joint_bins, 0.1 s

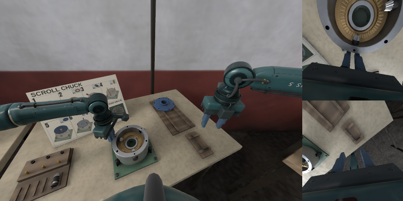R joints 116 57 -111 119 -77 85 -115, 391 -232 202, 0 0 -100, -10 -100 0, 46. L joints 84 52 -94 117 82 -84 -31, 395 196 89, 0 0 -100, -99 13 0, 13. Torso joints 431. Base. Camera 116 2 523, 80 2 -60, 2 -100 0

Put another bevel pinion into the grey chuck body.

128 128 128 128 128 128 128 108 128 128 128 128 128 128 128 30 128 128 128 128
